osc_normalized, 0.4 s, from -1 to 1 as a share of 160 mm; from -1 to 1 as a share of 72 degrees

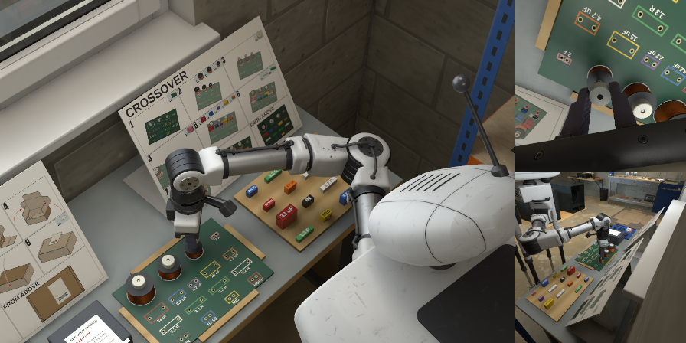R 679 88 834, 0 0 -100, -75 66 0, 25. Base. Camera -130 546 2180, 50 -39 -77, -61 -79 0

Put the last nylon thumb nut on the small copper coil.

[0.003, 0.006, -0.031, 0.000, 0.000, 0.000, 0.99, 0.000, 0.000, 0.000]
